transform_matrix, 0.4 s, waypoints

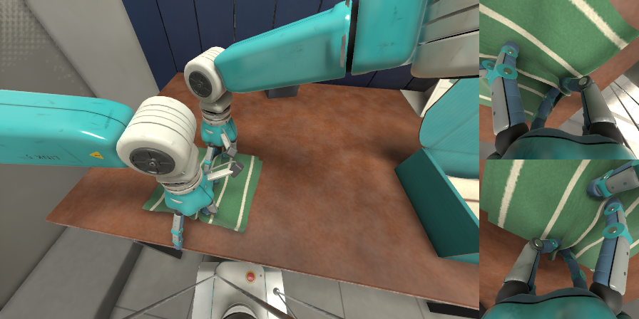R 432 49 13, 1 1 -100, 40 92 1, 0, tips 0 -5 122, 81 0 119, 0 9 122, -75 0 122. L 279 87 12, -1 0 -100, -39 -92 0, 0, tips 0 8 121, 76 0 121, 0 -6 119, -75 0 122. Base. Head 0 52. Camera 150 0 352, 62 0 -79, 0 -100 0
right matrix: -0.916 0.400 0.008 0.432 0.400 0.916 0.008 0.049 -0.005 0.010 -1.000 0.013; gripper: 0.000; thumb: 0.000 -0.005 0.122; index: 0.081 0.000 0.119; middle: 0.000 0.009 0.122; ring: -0.075 0.000 0.122
left matrix: 0.919 -0.393 -0.007 0.279 -0.393 -0.919 0.000 0.087 -0.007 0.003 -1.000 0.012; gripper: 0.000; thumb: 0.000 0.008 0.121; index: 0.076 0.000 0.121; middle: 0.000 -0.006 0.119; ring: -0.075 0.000 0.122
base: 0.000 0.000 0.000
head: 0.001 0.908

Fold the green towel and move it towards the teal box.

right matrix: -0.917 0.399 0.010 0.433 0.399 0.917 0.002 0.047 -0.008 0.006 -1.000 0.026; thumb: 0.000 0.008 0.113; index: 0.076 0.000 0.122; middle: 0.000 -0.013 0.108
left matrix: 0.920 -0.392 -0.012 0.280 -0.392 -0.920 0.006 0.087 -0.013 -0.001 -1.000 0.025; thumb: 0.000 -0.003 0.114; index: 0.076 0.000 0.122; middle: 0.000 0.008 0.110
